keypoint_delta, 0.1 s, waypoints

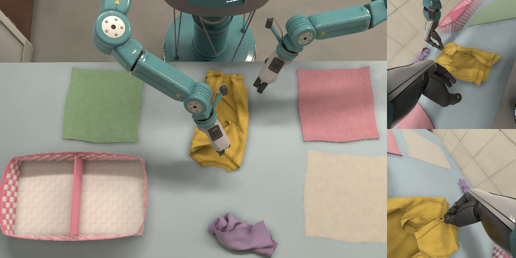R 74 1200 242, 1 100 0, 47 0 -88, 0, tips 14 40 125, 21 47 124, 5 50 126. L 216 1187 454, -8 99 11, 47 -6 88, 29, tips 15 -24 124, 21 -69 125, 4 -69 125. Base. Camera 2042, 0 97 23, 100 0 0

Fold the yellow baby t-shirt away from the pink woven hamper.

R514496500501501497500500497t504534483i497480489m500488494 L500500500503500503498500496t500500500i500500500m500501500 B500500500
